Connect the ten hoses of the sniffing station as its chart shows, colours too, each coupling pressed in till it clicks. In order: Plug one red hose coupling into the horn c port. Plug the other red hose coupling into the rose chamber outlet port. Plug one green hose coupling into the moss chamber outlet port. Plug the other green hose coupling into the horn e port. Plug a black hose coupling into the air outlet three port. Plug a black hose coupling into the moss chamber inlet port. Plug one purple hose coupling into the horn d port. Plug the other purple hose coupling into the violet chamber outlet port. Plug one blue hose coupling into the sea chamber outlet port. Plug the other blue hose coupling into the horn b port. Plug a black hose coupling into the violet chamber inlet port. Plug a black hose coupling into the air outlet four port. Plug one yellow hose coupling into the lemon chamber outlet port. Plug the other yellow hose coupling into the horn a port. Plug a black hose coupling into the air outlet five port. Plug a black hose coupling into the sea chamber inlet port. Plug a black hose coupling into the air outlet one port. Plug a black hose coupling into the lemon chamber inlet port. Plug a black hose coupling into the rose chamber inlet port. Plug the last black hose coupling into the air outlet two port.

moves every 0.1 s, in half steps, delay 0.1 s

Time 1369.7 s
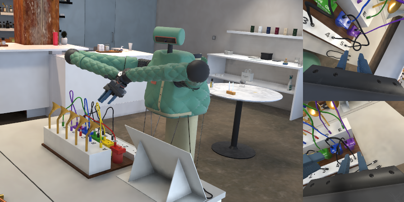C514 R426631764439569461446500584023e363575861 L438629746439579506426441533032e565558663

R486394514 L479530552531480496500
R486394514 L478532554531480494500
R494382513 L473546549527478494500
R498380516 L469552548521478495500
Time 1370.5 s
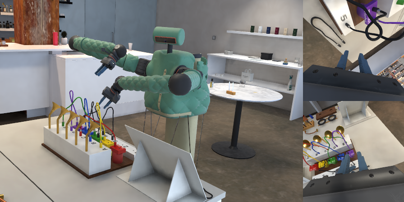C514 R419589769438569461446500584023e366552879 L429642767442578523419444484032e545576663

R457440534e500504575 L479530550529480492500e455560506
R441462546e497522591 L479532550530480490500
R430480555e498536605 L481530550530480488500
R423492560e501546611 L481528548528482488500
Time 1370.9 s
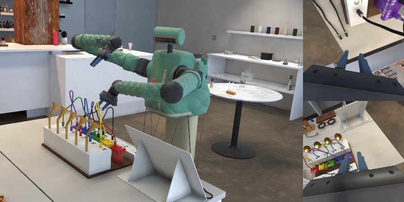C514 R409578777439569461446500584023e367551895 L424649778444576531419456461032e535587664

R423496562e507548610 L481528546528482490500
R421496562e511550611 L481528548528482490500
R423496560e516548603 L483528548528482488500
R421496562 L484532544528482486500
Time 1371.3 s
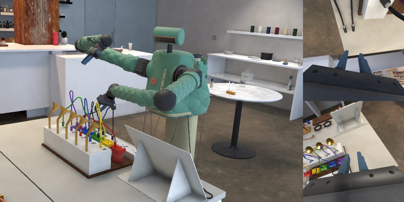C514 R392578790439569461446500584023e369559918 L420655787445574539422472443032e528600667

R420498564 L486538540528482486500
R425504560 L490544531524484487500
R430512555 L493552523522486489500
R439526546 L498554514516490490500e498556512
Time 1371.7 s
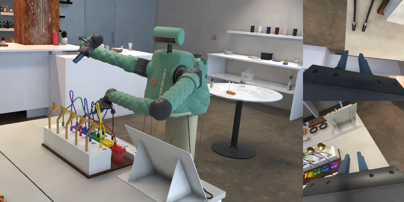C514 R375579803439569461446500584023e374569939 L416664795448572546428492431032e523613671

R452544538 L501550506511492493500e503544508
R468562526 L502536500e503528505
R479574517 L502526500
R486586512
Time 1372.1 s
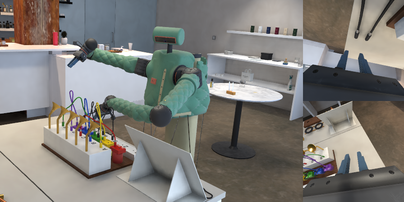C514 R365589810439569461446500584023e379577951 L416674796449571548431500427032e524623673

R488596512e513530526 L502502500
R490598511
R490600511
R490602511
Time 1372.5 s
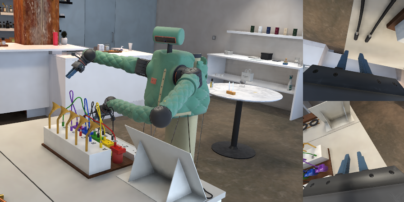C514 R362610812438569461446500584023e382583957 L416675796449571548431499427032e524624673

R488598511
R488600511
R488600511
R490596511
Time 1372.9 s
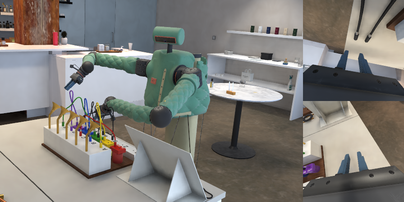C514 R359631814439569461447500584023e384589961 L416675796449571548431499427032e524624673

R490594511e500516502
R490582511e496510497
R493566509
R497544506
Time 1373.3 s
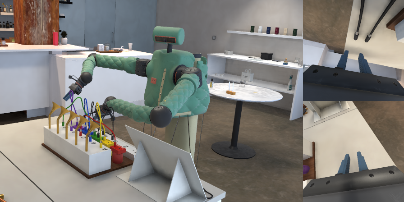C514 R357650816438569461446500584023e385593962 L416675796449571548431499427032e524624673

R500526502
R502512502
hold
hold
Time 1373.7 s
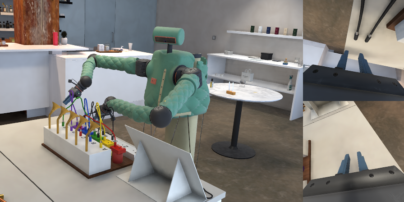C514 R356655817439569461446500584023e385594962 L416675796449571548431499427032e524624673

hold
hold
R502496498
R503494496 L505496497
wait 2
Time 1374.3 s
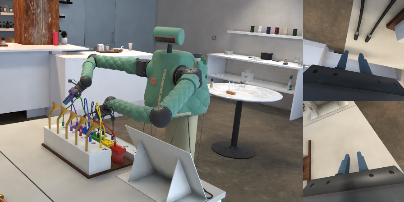C514 R356655817439569461446500584023e385594962 L416675796449571548431499427032e524624673

hold
L504498501502498500500
L504498499502494500500
L504500499500492500500
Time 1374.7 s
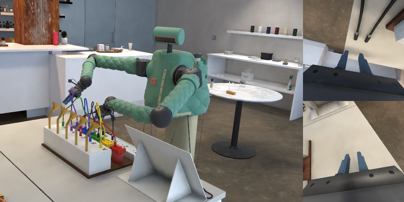C514 R356655817439569461446500584023e385594962 L416675796448571548432500427032e524625673

L506498499500492500500
L506500499500492500500
L506500499
L506498499500496500500
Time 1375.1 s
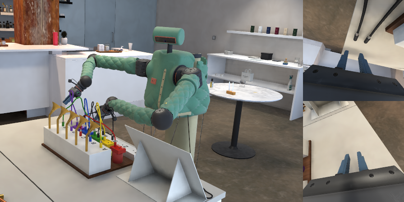C514 R356655817439569461446500584023e385594962 L417676795446571545436500423032e526628673

hold
hold
hold
L507496493
L514492484500500500491
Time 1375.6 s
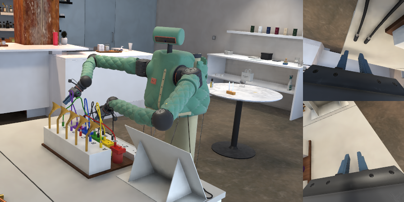C514 R356655817439569461446500584023e385594962 L417675795445571544437500422032e526629673

L525488469e531478480
R504496499 L532484456e544468474
L545478438
L555476425
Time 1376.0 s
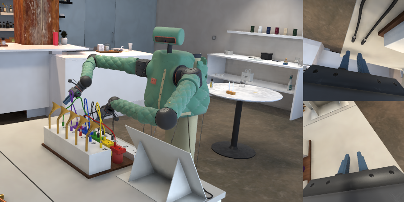C514 R356655816439569461446500584023e385594962 L421674789445571544437500422023e533625669

L558474419e594454465
L558474419e595452469
R506498499498502498500 L558472419e599452473
R513500496499504496517 L560472416e606450476
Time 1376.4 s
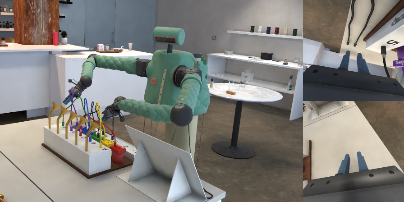C514 R356655816439569461446500584023e385594962 L432669773445571544437500422023e553616662

R523500491497506492500 L563470412
R532500486496510485500 L563472412
R545502482495516479500 L562472416
R558504476493520475500 L558474419e599468502
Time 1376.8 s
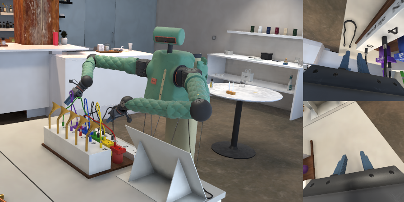C514 R360656815441572462450505587040e383594959 L444663756445571544437500422023e576607659

R566506473494524473500 L558474419e598468506
R568506473494526473500 L555474421
R569506471494528473500 L550478432
R566504473494528473500 L540482447
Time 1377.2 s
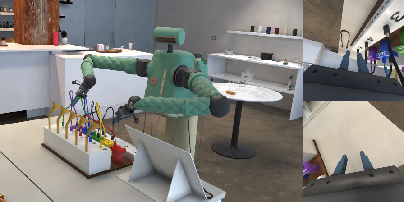C514 R372657809450580468467517593040e378594950 L456658739445571544437500422023e599601660

R566504473496526473500e467498433 L528486461
R564506475498526473500 L517490476
R566506473498526473500 L509494491
R566506473498528473500
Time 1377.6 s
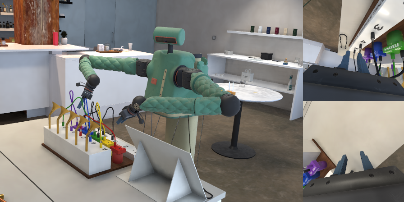C514 R386659804460588474490524596040e372594938 L462656730445571545437500422023e609600662

R568504473497530475500 L502498502
R568504473499532476500
R570504473501530476500e477508422
R568504473503530476500e479508422
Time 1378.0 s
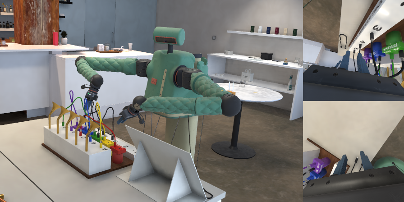C514 R399660798471594480515525596040e366596925 L462656730445571545437500422023e610600662

R566504475503530476500e482506425
R564504475503530478500e483512431
R564504477503530480500e488514430
R566504475505532478500e488516430
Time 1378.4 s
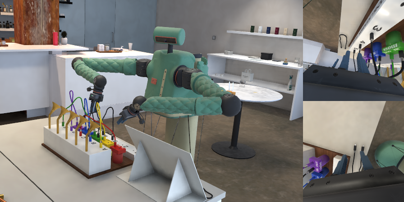C514 R413662792483598487539519590040e363597910 L463656730445571545437500422023e610600662

R562510478507532479500e491522434
R553518481507530481500
R540528485506526485500
R529540492506522487500
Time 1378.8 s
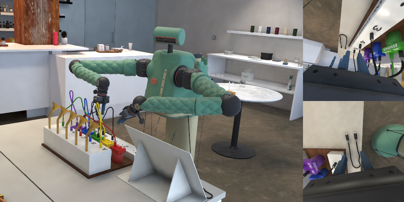C514 R425664787495600494560508579040e361601897 L463656729445571545437500422023e610599662

R517546496503516490500
R508544501503510494500
R504534503501504496500
R502524502
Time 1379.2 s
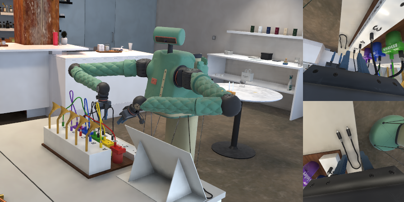C514 R429673786502600497570501572040e361608893 L463656729445571545437500422023e610599662

R500512502
hold
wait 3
R499498504
L497498504
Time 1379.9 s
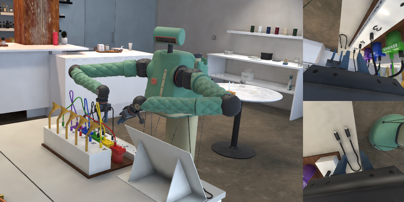C514 R429677786503600497570500571040e361610893 L463656729445571545437500422023e610599662

R499500504
hold
hold
hold
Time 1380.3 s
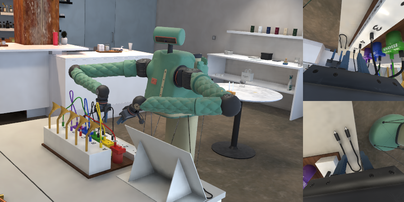C514 R429677786503600497570500571040e361610894 L462656730445571545437500422023e610600662

R500506502500496500479
R502518500500490500500
R502532500500484500500e502510486
R502540500500480500500
R502540500500482500500
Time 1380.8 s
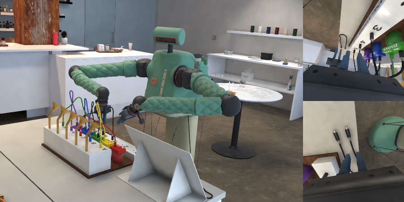C514 R429681786503600498565500576019e362611893 L462656730445571545437500422023e610600662

R502536500500488500500
R500526500500494500500
R500518502
hold
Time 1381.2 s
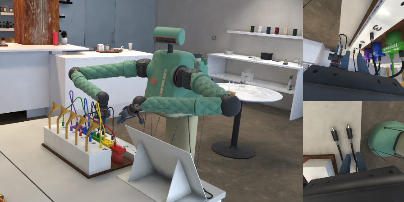C514 R429689785503600498558500581019e362614892 L462656730445571545437500422023e610600662

hold
hold
R502500502
R502504502
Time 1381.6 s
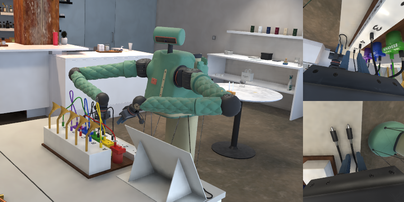C514 R429690785503600498558500582019e362615892 L462656730445571545437500422023e610600662

R500506502
R500506502
R500506502
R502506502
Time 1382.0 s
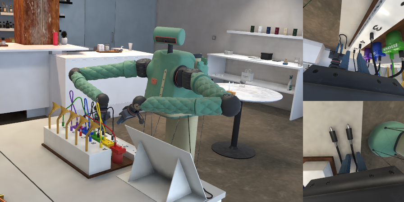C514 R430691785503600498558499582019e362615892 L462656730445571545437500422023e610600662

R502506502
R502506502
R500504502
R500498502
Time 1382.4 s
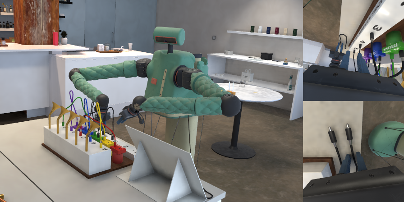C514 R430692786503600498558500582019e362616892 L462656730445571545437500422023e610600662

hold
hold
hold
hold
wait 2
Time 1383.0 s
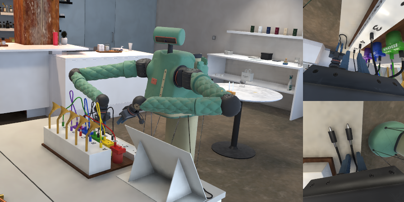C514 R430692785503600498558500582019e362616892 L462656730445571545437500422023e610600662

R502496502498500500481
hold
hold
R500498502
hold
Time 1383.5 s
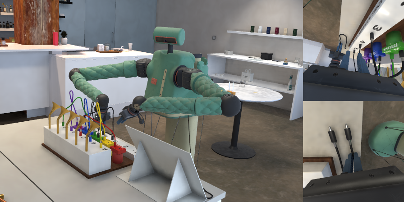C514 R430692785503600498558500582005e362616892 L462656730445571545437500422023e610600662

hold
hold
hold
R499492504 L502494502498502502500
R500486502 L502490500496502501500
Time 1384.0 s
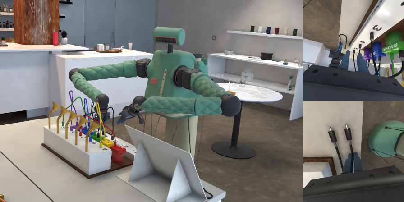C514 R430692785503600498558500582005e362616892 L462656730445571545437500422023e610600662

R502476502 L504486499494504503500
R502466502 L504482499491506505511
R500452502 L507474495489508507500
R500440502 L509468493485510508500
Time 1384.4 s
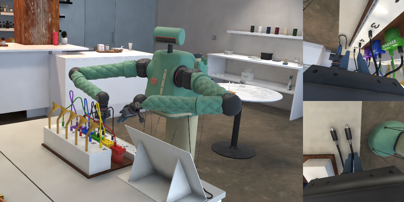C514 R430687786503600498558500582005e362614893 L463653729445571543434495425033e611599662

R500426502 L511460491481514509500
R502416502e495456493 L513454492476516511500
R502404500502498500500 L514448490474518513500
R502398500 L516444486472520512500
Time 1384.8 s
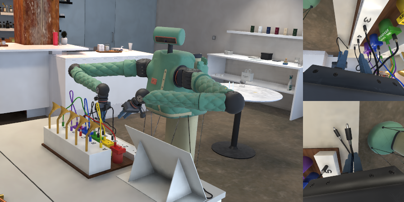C514 R430672786503600497558500582005e361607893 L465645726444573538428479433034e614596663

R502394502500496502500 L516442484472522512500
R502394502498492502500 L516442486472522512500
R505396497498488502500e498448488 L516444488470522512500e513476506
R509400491497486504500 L516440486470522512500
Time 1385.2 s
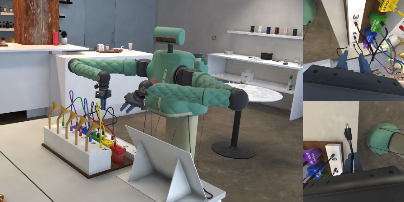C514 R430650785502600497554501584005e360597892 L469634723442575532422461451034e619592665

R516406486497480504500 L516438486468522512500
R521412481497476506500 L516440484468522510500
R528414474495472507500e501452448 L516438484468524510500
R537422469495468507500e505452434 L516438484469524508500
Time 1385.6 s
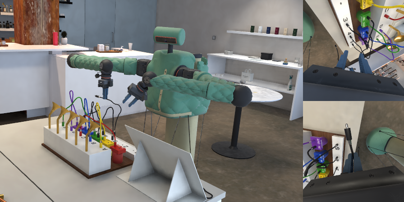C514 R433631781499600495541505591005e360587887 L472622719441577524420446475034e624587666

R544428462495466507500 L518442488469522508500
R549432456495464509500 L516442488471522508500
R555436453497464510500 L516442486471522506500
R562434448497462510500 L516438484469522506500
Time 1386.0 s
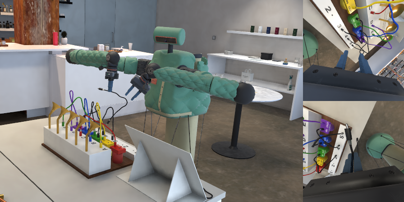C514 R442617773494599491517510598005e361577872 L476610716440578517421439500034e627584668

R562436444496462512500e522456400 L516438486467524505500
R562436444496462512500e530450403 L516438486467524505500e506478503
R562436444496462512500 L516440488469522504500e502482502
R566432445496462512500 L516442488469522504500e504486503
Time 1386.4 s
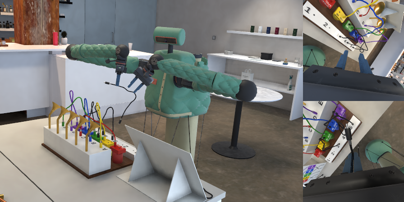C514 R455604761489599487489512599005e366566852 L479598712439578509426439528034e629580669

R560434444496462514500 L518448486469522502500
R557436441498462514500 L521448483469524502500
R551440438498464514500 L525452479467524502500
R547440438498466514500 L528460476467524502500
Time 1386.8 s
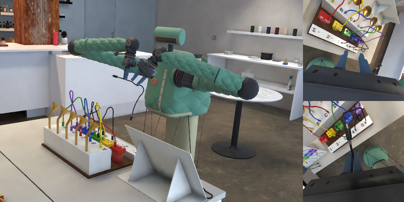C514 R468591748484597482462511592005e375555833 L483588708438579502434446552034e632578670

R541440435500464514500e550440442 L530468474468524500500
R536440432500464514500e554422457 L532476472468524498500
R532438428500464514500e555434455 L536482471468522498500
R529440425500464514500 L539490467468522498500
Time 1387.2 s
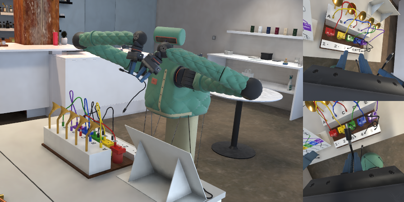C514 R476579733479595478439505579005e385542821 L490582702438579495444461574034e637578673

R523444422500466516500 L539496465470522498500
R518442418500466516500 L542500461470522496500
R518442416501464518500 L543504464470520496500
R520440416501464518500 L539502469472518496500
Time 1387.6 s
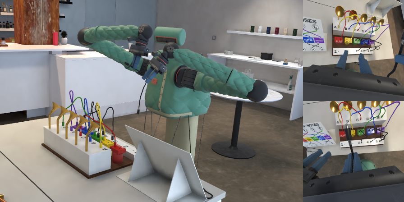C514 R481568716475593474421497562005e396534811 L498582693439578488457480588034e646581677

R522440418501466518500 L534500474476516497500
R520438418503466519500 L529500480480514497500
R519440420503466519500 L520500485486510498500
R519444422503466519500 L514500490490508499500
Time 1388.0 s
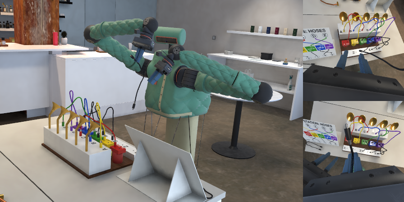C514 R485556699471591470410484540005e408529801 L505583688438577482466495594034e654584682

R517446424501468518500 L509498493492506499500
R516450432502472516500 L506498497494504499500
R514456445502478514500 L504496501
R510462455502480512500
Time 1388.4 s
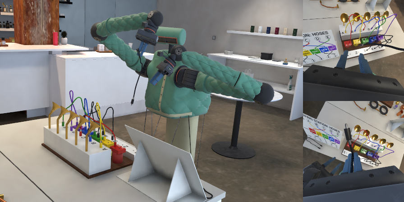C514 R489546683467588466406472519005e420524793 L507583686438576481470500595034e657585684

R509468463501484510500
R506476471501486508500
R505482480
R503486490499494504500
